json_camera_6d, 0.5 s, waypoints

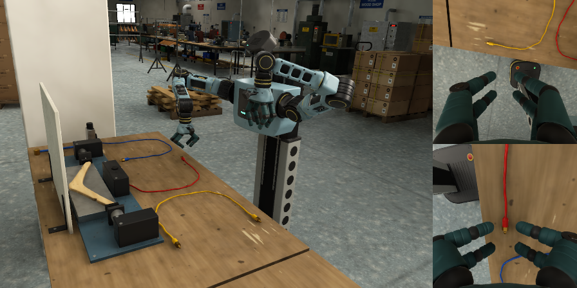R -158 19 1733, -4 94 34, -87 14 -48, 28, tips 19 -22 109, 19 22 109, -19 22 109, -19 -22 109. L 156 -76 1249, -4 94 34, -64 -29 72, 28, tips 19 22 131, 19 -22 131, -19 -22 131, -19 22 131. Base. Camera 1466, 4 -94 -34
{"right": {"position": [-0.158, 0.019, 1.733], "rotation": [0.498, 0.310, -0.810, -0.866, 0.139, -0.479], "gripper": 0.028, "thumb": [0.019, -0.022, 0.109], "index": [0.019, 0.022, 0.109], "middle": [-0.019, 0.022, 0.109], "ring": [-0.019, -0.022, 0.109]}, "left": {"position": [0.156, -0.076, 1.249], "rotation": [-0.770, 0.186, -0.610, -0.637, -0.286, 0.716], "gripper": 0.028, "thumb": [0.019, 0.022, 0.131], "index": [0.019, -0.022, 0.131], "middle": [-0.019, -0.022, 0.131], "ring": [-0.019, 0.022, 0.131]}, "base": [0.000, 0.000, 0.000]}

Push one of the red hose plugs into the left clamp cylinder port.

{"right": {"position": [-0.159, 0.050, 1.744], "rotation": [0.494, 0.313, -0.811, -0.869, 0.140, -0.475], "gripper": 0.028, "thumb": [0.019, -0.023, 0.109], "index": [0.019, 0.023, 0.109], "middle": [-0.019, 0.023, 0.109], "ring": [-0.019, -0.023, 0.109]}, "left": {"position": [0.156, -0.076, 1.249], "rotation": [-0.770, 0.186, -0.610, -0.637, -0.286, 0.716], "gripper": 0.028, "thumb": [0.019, 0.022, 0.131], "index": [0.019, -0.022, 0.131], "middle": [-0.019, -0.022, 0.131], "ring": [-0.019, 0.022, 0.131]}, "base": [0.000, 0.000, 0.000]}
